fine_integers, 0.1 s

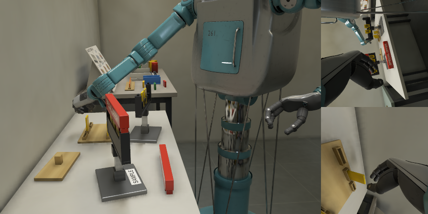R 512 -420 873, -40 -64 -66, 85 -53 0, 18, tips 15 30 125, 21 63 125, 4 64 125. L 236 342 944, 82 4 -58, -17 97 -17, 33, tips 15 -23 124, 21 -71 125, 4 -71 125. Base. Camera 968 765 1216, -57 -78 -26, -80 59 -1
51214,-41997,87288,22256,12342,-10177,1788,1495,3030,12473,2146,6283,12519,422,6353,12543,23649,34215,94357,-2844,21688,-920,3339,1530,-2276,12433,2074,-7099,12519,377,-7132,12541,0,0,0

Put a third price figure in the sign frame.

51215,-41997,86588,22250,12353,-10168,1839,1494,2964,12472,2149,6287,12518,425,6305,12545,23645,34208,94360,-2843,21686,-920,3368,1553,-2294,12432,2071,-7081,12518,382,-7151,12535,6,5,0
